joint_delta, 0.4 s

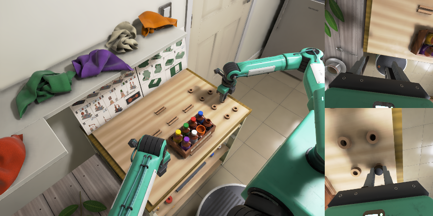R joints 83 60 -92 114 -97 84 -126, 521 -303 39, 0 0 -100, 1 -100 0, 23. L joints 133 68 -124 133 106 -85 60, 407 305 183, 0 0 -100, 1 -100 0, 80. Torso joints 554. Base. Camera 163 466 953, 47 -40 -79, -68 -74 -3

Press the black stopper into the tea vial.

R523494518513525531515489 B500500500
